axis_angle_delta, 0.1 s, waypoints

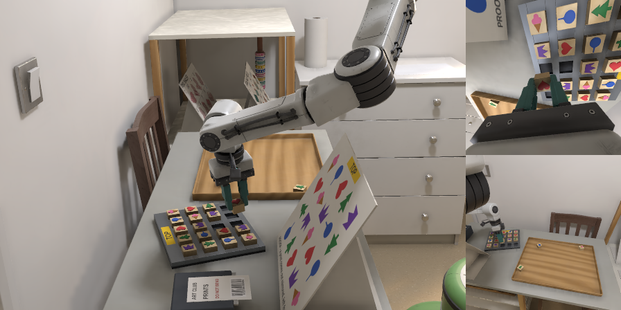R 707 161 77, -8 -17 -98, 92 37 -14, 29. Base. Camera 611 1366 660, 8 -93 -36, -100 -7 -3

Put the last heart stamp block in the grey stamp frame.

position: 0.0 0.2 -1.2; rotation: -0.07 -0.23 -0.97 1.6; gripper: 0.0
base: 0.0 0.0 0.0
